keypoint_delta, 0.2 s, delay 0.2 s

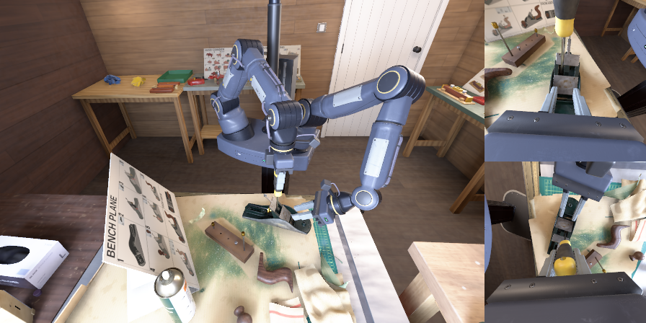R 92 470 524, -2 100 0, 5 0 -100, 32. L 160 604 511, -77 57 28, 34 0 94, 31. Base. Camera 670, -3 59 80, 100 5 0

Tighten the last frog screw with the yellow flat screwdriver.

R501502498519500466482500544 L500500500
